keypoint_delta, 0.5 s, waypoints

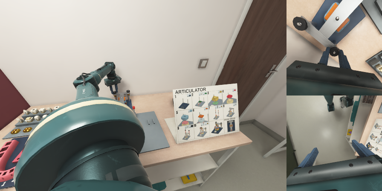R 385 141 -36, 0 100 0, -50 0 86, 110. L -239 397 687, 0 100 0, -76 0 -66, 29. Base. Head 60 32. Camera 513, 0 53 85, 100 0 0

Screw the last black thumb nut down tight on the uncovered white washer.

R500501500 L500500500497500524503500476 B500500500 E499500
